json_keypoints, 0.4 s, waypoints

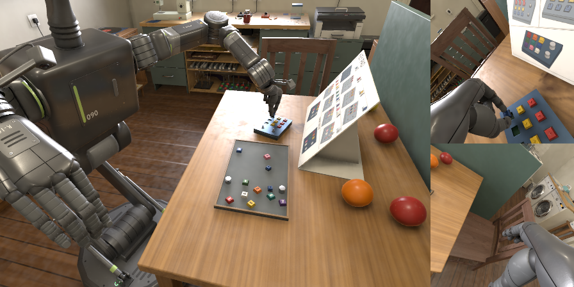R 410 -293 289, 0 0 -100, 100 0 0, 96, tips 15 -12 123, 21 106 124, 4 106 125, -13 107 122, -28 104 102. L 446 494 46, 0 0 -100, -11 -99 0, 1, tips 15 -36 125, 16 -59 125, 6 -43 72, -10 -40 64, -21 -40 57. Camera 704 -387 560, -42 68 -60, 87 50 -4
{"right": {"points": [409.8, -293.0, 409.2, 351.7, -293.0, 289.3, 467.7, -293.0, 289.1], "thumb": [14.9, -12.0, 123.1], "index": [21.1, 105.6, 124.2], "middle": [3.9, 106.3, 125.3], "ring": [-12.5, 106.7, 121.6], "little": [-28.1, 104.4, 102.2]}, "left": {"points": [445.8, 493.5, 165.8, 444.7, 483.3, 45.8, 446.9, 504.0, 45.8], "thumb": [15.0, -35.5, 124.7], "index": [15.7, -59.4, 125.0], "middle": [6.0, -43.3, 72.0], "ring": [-9.6, -40.2, 63.8], "little": [-21.3, -39.8, 57.4]}}

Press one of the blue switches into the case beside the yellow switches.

{"right": {"points": [409.7, -293.4, 409.2, 351.5, -293.0, 289.3, 467.5, -293.5, 289.1]}, "left": {"points": [445.2, 491.7, 157.9, 444.3, 481.9, 37.8, 446.0, 501.9, 37.9], "thumb": [15.6, -37.2, 123.7], "index": [15.6, -57.7, 124.4], "middle": [5.8, -43.1, 71.7], "little": [-21.1, -39.8, 57.3]}}
